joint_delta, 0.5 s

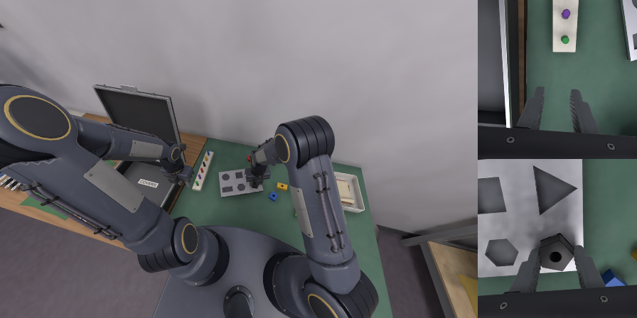R joints -43 64 -21 97 3 31 6, 426 25 841, 0 0 -100, 40 -92 0, 39. L joints 22 11 -1 131 -33 35 4, 298 325 947, 0 0 -100, -1 -100 0, 30. Torso joints 572. Base. Head 14 54. Camera 43 19 1576, 56 14 -81, 24 -97 0

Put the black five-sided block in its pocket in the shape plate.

R504509502498500492500490 B500500500 E500499
